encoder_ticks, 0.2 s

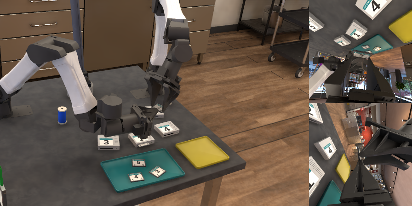R joints 37 41 109 -62 37 91, 365 136 123, -1 100 1, 0 -1 100, 2. L joints 18 -6 112 45 66 -35, 360 152 135, 30 -53 -79, 87 50 -1, 42. Camera 1405 -461 857, -75 43 -51, 44 89 11
2472,2516,3293,1348,2465,3083,2,2254,1976,3318,2559,2794,1648,42

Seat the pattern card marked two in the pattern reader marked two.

2472,2516,3293,1348,2465,3083,0,2254,1976,3317,2559,2795,1648,75
